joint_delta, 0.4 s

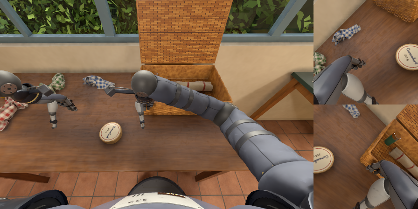R joints 60 6 -65 110 47 -112 78, 406 63 151, -33 1 -94, 94 10 -33, 96, tips 15 -13 123, 21 106 124, 4 107 125, -13 107 122, -27 102 104. L joints -7 101 -4 118 90 -58 25, 404 400 153, -33 -2 -94, -94 10 33, 96, tips 15 12 123, 22 -105 125, 4 -106 125, -12 -107 121, -28 -104 102. Torso joints 690. Base. Head 0 52. Camera 125 0 594, 62 0 -79, 0 -100 0

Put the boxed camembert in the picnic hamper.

R547492485454586478668500t500500500i500500500m500500500r500500500l499502499 L385560602481528465667500t500500499i500499500m500499500r500501500l500500500
